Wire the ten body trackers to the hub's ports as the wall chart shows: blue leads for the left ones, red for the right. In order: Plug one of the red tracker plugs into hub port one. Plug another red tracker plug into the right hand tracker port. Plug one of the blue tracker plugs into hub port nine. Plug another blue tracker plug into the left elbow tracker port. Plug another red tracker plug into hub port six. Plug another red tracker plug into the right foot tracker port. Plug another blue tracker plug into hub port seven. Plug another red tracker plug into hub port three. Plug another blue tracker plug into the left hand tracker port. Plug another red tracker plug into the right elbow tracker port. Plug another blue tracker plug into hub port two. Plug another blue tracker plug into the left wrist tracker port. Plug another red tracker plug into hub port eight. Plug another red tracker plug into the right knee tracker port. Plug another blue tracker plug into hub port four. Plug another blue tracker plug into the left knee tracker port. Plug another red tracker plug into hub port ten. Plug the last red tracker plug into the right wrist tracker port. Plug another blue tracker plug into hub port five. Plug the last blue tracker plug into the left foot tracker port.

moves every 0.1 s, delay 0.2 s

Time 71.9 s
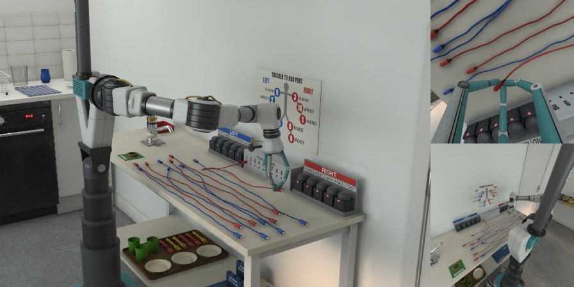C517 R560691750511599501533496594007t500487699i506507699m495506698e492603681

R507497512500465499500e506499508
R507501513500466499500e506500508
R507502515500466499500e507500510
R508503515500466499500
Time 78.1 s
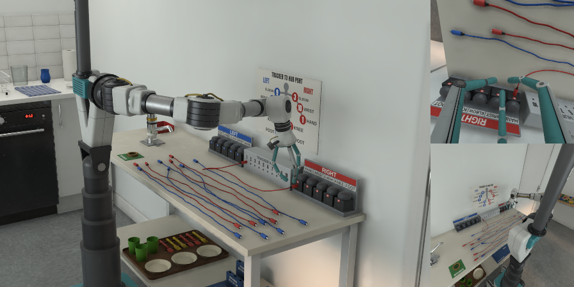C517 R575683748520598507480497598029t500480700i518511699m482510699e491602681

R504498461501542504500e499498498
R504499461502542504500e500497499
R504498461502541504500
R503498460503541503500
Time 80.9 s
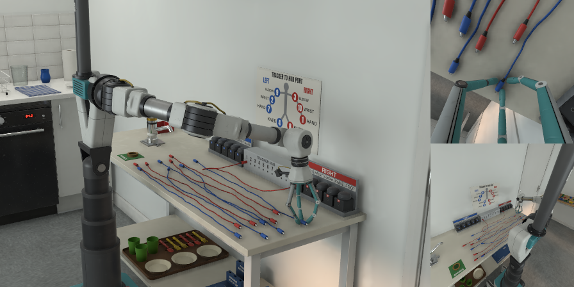C517 R579706705509600496583495556021t500484699i514509699m485509699e489607678

Ri497498500m504497500
Rt500499500i497498500m499500500
Ri497498500
Rt500501500i501500500m502498499
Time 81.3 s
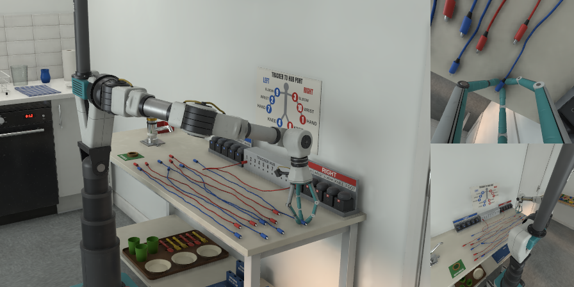C517 R579706705508600496583496556016t500486699i511507699m487508700e489608678

Rt500507498i495497498m509494497
Rt500512497i489494496m515491495
R499503501t500514496i485491494m516490494
R499500501i486491494m512490495e500497501
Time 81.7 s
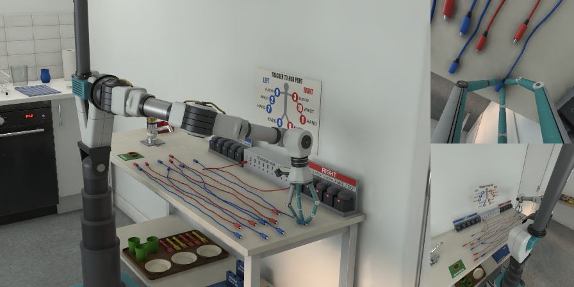C517 R579706705508600496583496556012t500486698i510506698m491507698e489608678

R499496501i488490494m508490495
R499491501500499499500m507489496
R499485502500495499500i489489495
R498478504499490499500t500510497i495492498m501493499
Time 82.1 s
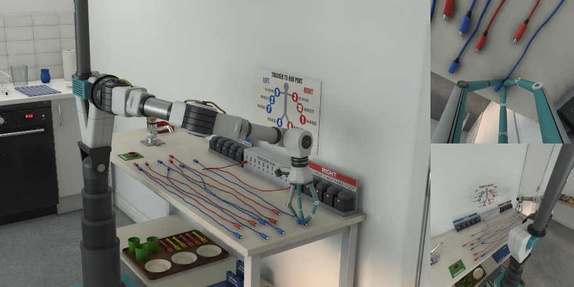C517 R580706705508600496583496556008t500487699i507506697m494506698e489607678

R499471507499481499500t500510497i496492498
R500467511499473500500t500511496m502493498
R501464512499466500500
R501463513500463500500
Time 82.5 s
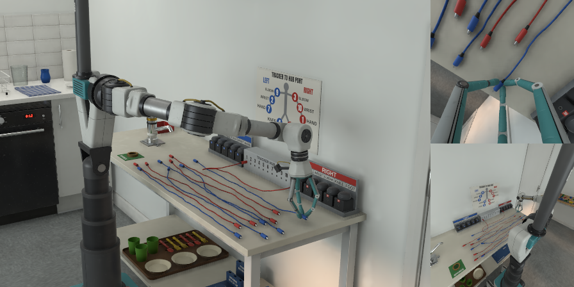C517 R580698707510599496572495570009t500486699i508506698m493506698e488605676

R501462513500462500500
R500463515500462499500t500512496i497491497m501492498
R497468522499463499500
R492474532499464499500e503493503
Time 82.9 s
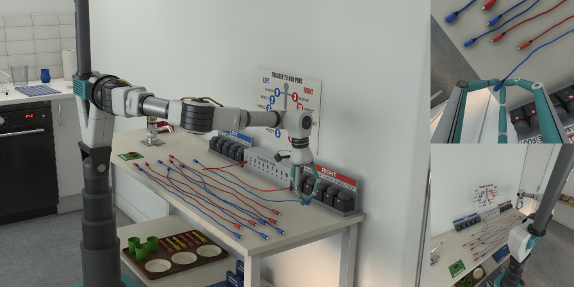C517 R581687712511599501537495593009t500486699i508506698m492506698e487603676

R485483546499467499500e505494506
R479493559500469500500
R473500569500471500500
R471503575500472500500t500511497m500492499
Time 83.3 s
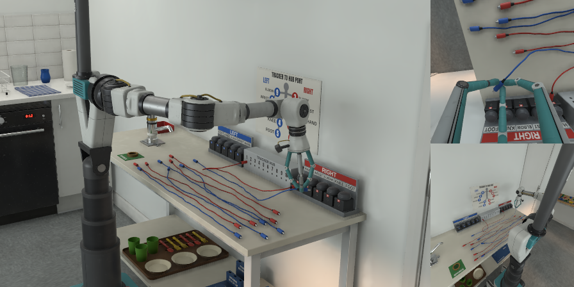C517 R577680725511599504500496600009t500486699i508505698m492506698e488601677

R470505576500472499500
R469505577501472499500e517499522
R469505577501473500500t500513496
R469505577501473500500
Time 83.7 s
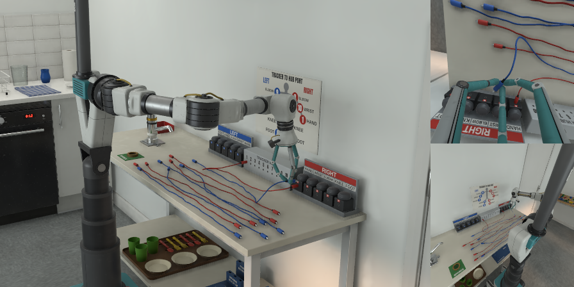C517 R568682749510599507468497595009t500486699i508505698m492505698e492602682

R471506575501473500500
R473508571501475500500
R480513561501479500500e517503532
R489519548501485500500
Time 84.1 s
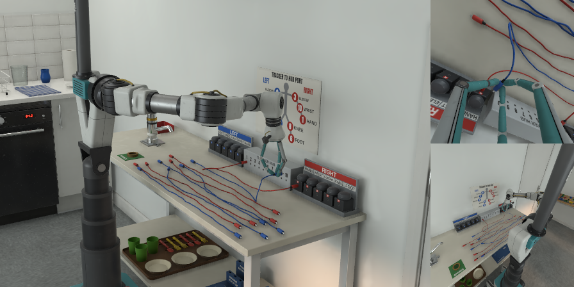C517 R559684773508599510442496581009t500486699i508505698m492505698e499602692

R499526532501491499500
R506528520
R508525511
R507519507500499500500
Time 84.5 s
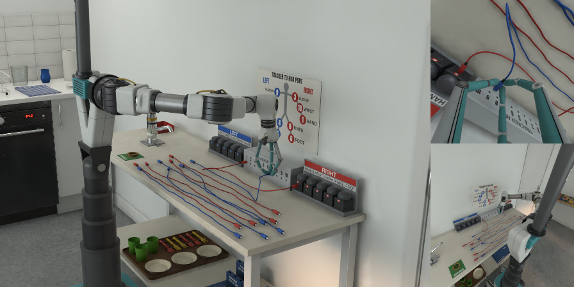C517 R557692786506599512431496573009t500486699i508505698m492505698e503604701

hold
R501504502
hold
hold
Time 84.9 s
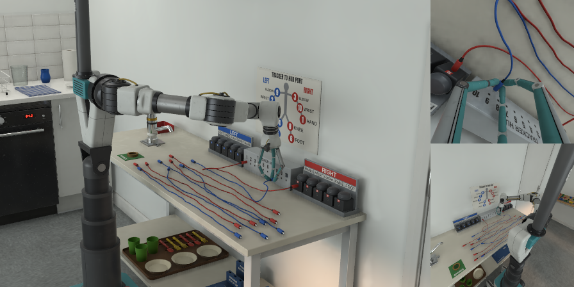C517 R559697788506599512431496572009t500486699i508505698m492505698e504606704

hold
hold
hold
hold
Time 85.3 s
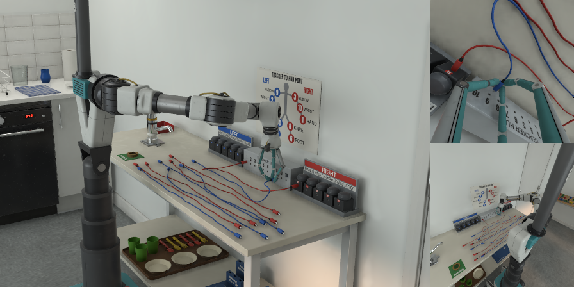C517 R560697788506599512431496572009t500486699i508505698m492505698e504606705

R502499502500502499500t501517494i494490497m503490497
R504499503501504499500t501523490i486483492m513484492
R505499504501504499500t501527488i481480489m518481489
R504498503
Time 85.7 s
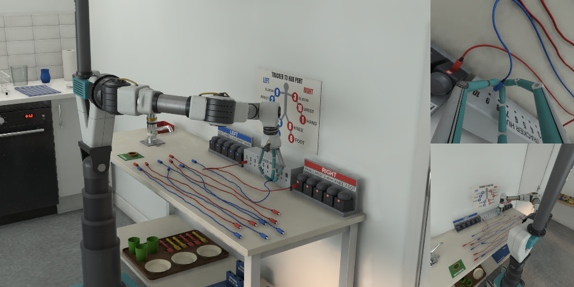C517 R560697788507599512432496573008t500486699i507505698m492505698e504606705

R504498503t501528488m516482490
R503498503500500499500t501528488
R503498503501498497500
R502498503502497496500t501528488i483480489m514481491
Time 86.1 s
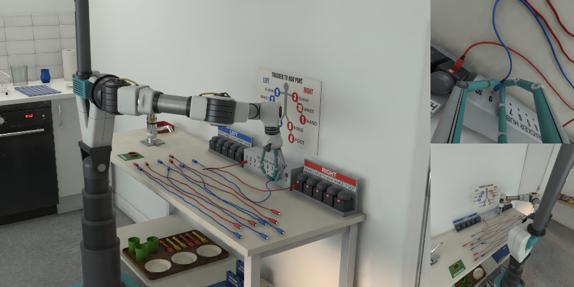C517 R562697789508599512433496574007t500487698i506505698m494505698e505606706

R503498504503495495500t501531486i479477486m517479489
R504498505504495494500t501534484i475475483m521477486
R504497506504495494500t501537482i471473480m525475483
R504497506504495494500t501534484m523475484
